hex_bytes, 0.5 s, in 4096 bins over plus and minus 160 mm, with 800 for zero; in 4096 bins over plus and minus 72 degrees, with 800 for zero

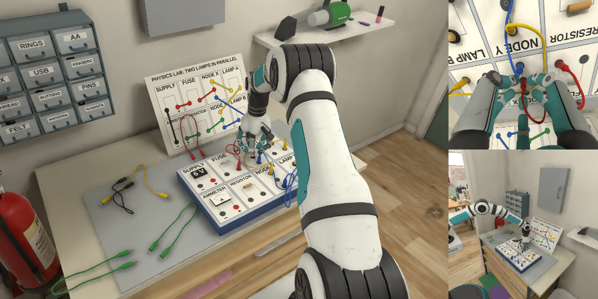R 110 718 886, 0 100 0, -85 0 53, 33, tips 0 -25 147, 23 -7 147, 14 20 146, -15 20 147, -23 -7 147. Base. Camera 811, 1 63 77, 100 -1 0

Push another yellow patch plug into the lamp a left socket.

80A7FB4CB800800800CB0800800800800800800800800800800800800800800800800800800
